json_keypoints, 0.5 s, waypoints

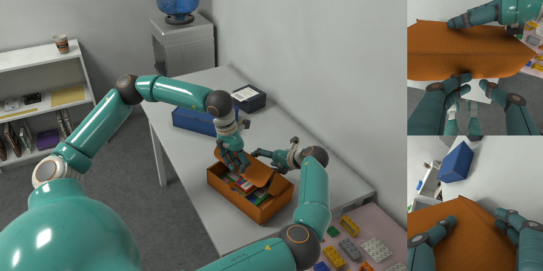R 686 -6 99, 5 79 -61, 57 -52 -63, 70, tips 0 -43 146, 12 43 147, -12 43 147. L 540 -25 177, 18 -14 -97, -2 -99 14, 13, tips 0 16 146, 12 -13 146, -12 -15 147. Base. Camera 32 -522 855, 48 62 -62, 77 -64 -4
{"right": {"points": [679.3, -101.3, 171.9, 659.9, 17.3, 127.5, 711.2, -29.4, 70.8], "thumb": [0.0, -43.4, 145.6], "index": [11.5, 43.3, 146.5], "middle": [-11.5, 43.3, 146.9]}, "left": {"points": [518.7, -8.2, 294.2, 539.4, -41.7, 179.6, 540.2, -9.2, 175.0], "thumb": [0.0, 15.8, 145.8], "index": [11.5, -13.5, 145.8], "middle": [-11.5, -14.8, 146.7]}, "base": [0.0, 0.0, 0.000]}

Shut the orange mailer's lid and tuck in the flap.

{"right": {"points": [676.5, -99.0, 172.7, 654.8, 17.4, 123.6, 711.8, -29.0, 71.3], "index": [11.5, 42.9, 146.5], "middle": [-11.5, 42.9, 146.9]}, "left": {"points": [530.9, -7.8, 262.5, 551.5, -41.6, 148.0, 552.3, -8.8, 143.3], "thumb": [0.0, 15.0, 145.4], "index": [11.5, -15.7, 147.2], "middle": [-11.5, -14.8, 146.6]}, "base": [-0.1, 0.2, 0.000]}
